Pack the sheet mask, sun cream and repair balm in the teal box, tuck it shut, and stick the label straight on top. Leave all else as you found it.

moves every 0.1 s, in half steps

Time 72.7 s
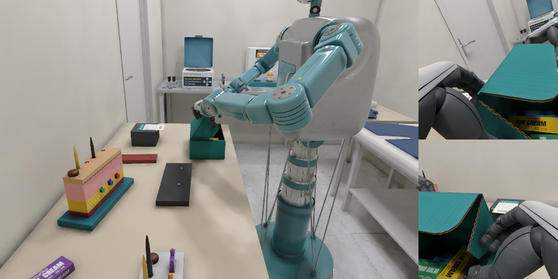C522 R509592554495566425401486494034t515522625i521571625m504571625e579542645 L499586507507586551562536430070t515496624i520411625m505411625e551543409

R508516500 L515512502500500513500t500498501
R508516500 L515512502500500515500
R506518500 L513512500500500515500t501498501
R506518500 L513512502498502513500i500501500
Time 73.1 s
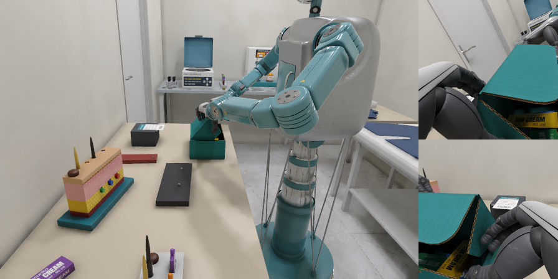C522 R510596554495566425401486494034t515522625i521571625m504571625e580544644 L501588507498586550558542430070t514496624i521410625m505411625e554545407

R506518500 L513514502498500513500
R506518500 L515512500500500513500
L508508500500500508500t502498500
L502504501499500504500i500501501
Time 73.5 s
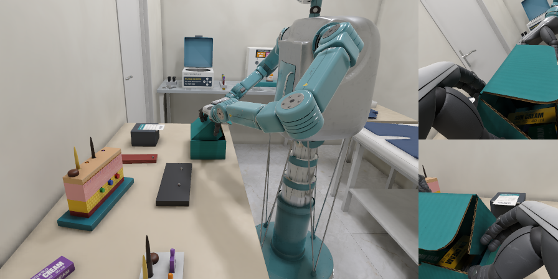C522 R511598554495566425401486494034t515522625i521571625m504571625e582546643 L503590507492586550555546430070t515496625i521410625m505411625e557547407

R500500500 L501502502
hold
R502498501
R509484508499498504500 L500500500498502499500i501502500
